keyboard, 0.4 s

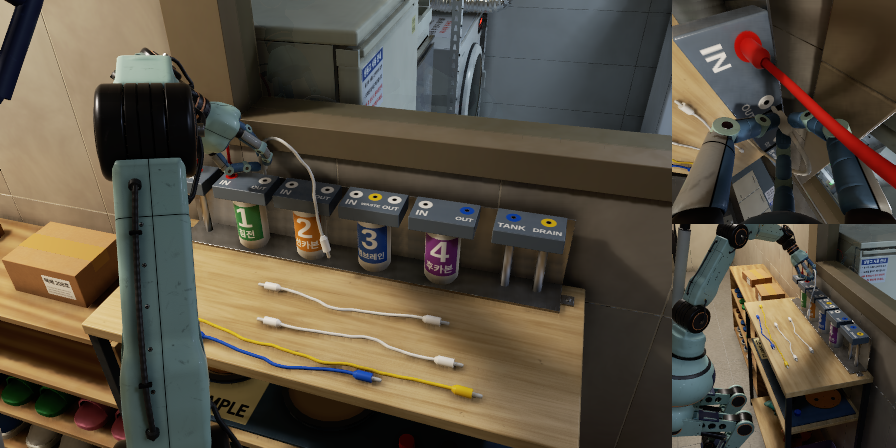R -169 521 975, 57 76 30, 68 -64 35, 11, tips 0 -14 144, 12 7 145, -11 6 146. Base. Camera 718, -3 57 82, 100 5 0

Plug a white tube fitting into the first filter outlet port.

> f2 k3 j2 z4
